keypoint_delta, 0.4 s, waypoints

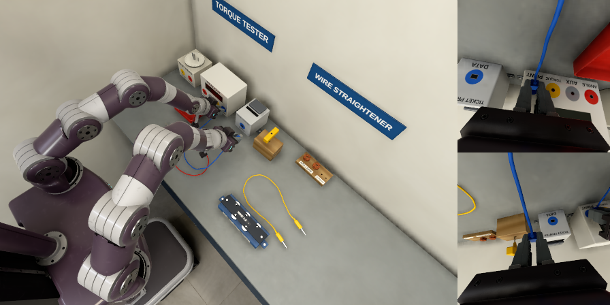R 53 867 528, 53 70 47, -66 0 75, 15. L -15 941 723, 51 73 45, -67 1 74, 15. Base. Camera 996, 2 88 47, 100 -3 0

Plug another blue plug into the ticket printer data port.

R502501502489501510509501488 L505500504515492496495492518 B500500500
